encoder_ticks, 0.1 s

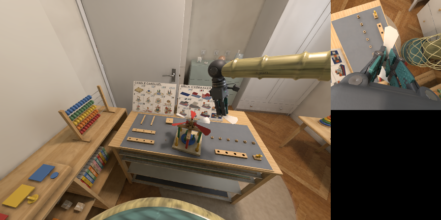R joints 125 30 61 102 116 98 0, 684 -143 318, -17 -34 -92, -87 50 -2, 11. Torso joints 589. Base. Camera 134 24 700, 76 22 -61, 28 -96 0
3466,2392,2739,3208,3372,3163,2054,11,589,0,0,2048

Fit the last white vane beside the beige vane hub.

3480,2350,2740,3169,3493,3168,2249,6,589,0,0,2048
